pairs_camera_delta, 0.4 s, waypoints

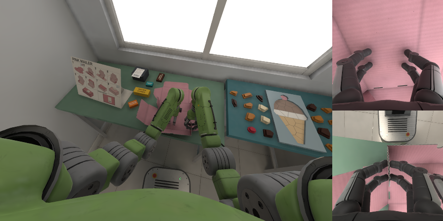R 167 106 750, -3 74 67, -99 -9 5, 0, tips 19 -4 143, 18 11 138, -18 9 142, -18 -4 140. L 53 52 845, 0 53 85, 27 -81 51, 73, tips 19 45 147, 18 -44 147, -18 -46 147, -18 44 147. Base. Head 6 58. Camera 1560, 0 -53 -85

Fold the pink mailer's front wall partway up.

R: position x=+1 y=-6 z=+9 rotation rx=-6.5 ry=-0.3 rz=+0.7 grip=+1 thumb thumb_x=+0 thumb_y=+9 thumb_z=-4 index index_x=+0 index_y=-1 index_z=+0 middle middle_x=+0 middle_y=-15 middle_z=-6 ring ring_x=+0 ring_y=+11 ring_z=-6 | L: position x=-3 y=+10 z=+11 rotation rx=-0.2 ry=-0.2 rz=+0.4 grip=-15 thumb thumb_x=+0 thumb_y=+0 thumb_z=+0 index index_x=+0 index_y=+4 index_z=+2 middle middle_x=+0 middle_y=+7 middle_z=+1 ring ring_x=+0 ring_y=-9 ring_z=+1 | base forward=+0 left=+0 turn_left=+0.0
